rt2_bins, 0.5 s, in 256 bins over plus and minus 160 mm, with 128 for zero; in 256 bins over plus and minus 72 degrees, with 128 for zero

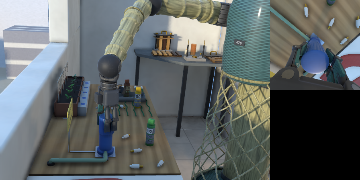R 958 -36 130, 1 0 -100, 16 99 0, 57. Camera 1538 829 633, -60 -73 -33, -78 62 6

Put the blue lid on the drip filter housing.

0 128 128 127 128 128 27 152
